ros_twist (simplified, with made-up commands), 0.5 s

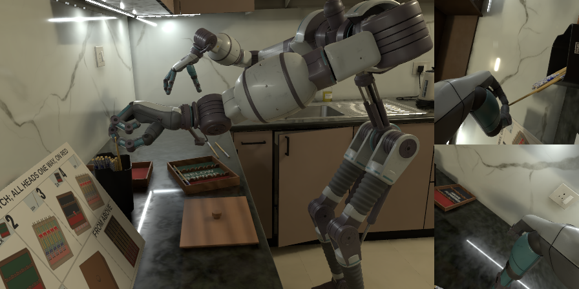R 676 -331 1067, 0 0 -100, 100 0 0, 119, tips 21 -14 152, 30 130 154, 6 130 155. L 917 489 1059, 79 42 -44, -61 53 -59, 0, tips 24 -49 133, 28 -67 135, 8 -55 81. Base. Camera 814 1361 1284, -16 -95 -28, -98 18 -4

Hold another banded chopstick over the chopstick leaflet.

right_twist: {linear: {x: 0.000, y: 0.000, z: 0.000}, angular: {x: 0.00, y: 0.00, z: 0.00}}
right_gripper: {position: 0.119}
right_thumb: {thumb_x: 0.000, thumb_y: 0.000, thumb_z: 0.000}
right_index: {index_x: 0.000, index_y: 0.000, index_z: 0.000}
right_middle: {middle_x: 0.000, middle_y: 0.000, middle_z: 0.000}
left_twist: {linear: {x: -0.001, y: 0.081, z: 0.083}, angular: {x: 0.00, y: 0.09, z: 0.09}}
left_gripper: {position: 0.000}
left_thumb: {thumb_x: 0.000, thumb_y: 0.000, thumb_z: 0.000}
left_index: {index_x: 0.000, index_y: 0.000, index_z: 0.000}
left_middle: {middle_x: 0.000, middle_y: 0.000, middle_z: 0.000}
cmd_vel: {linear: {x: 0.000, y: 0.000}, angular: {z: 0.000}}
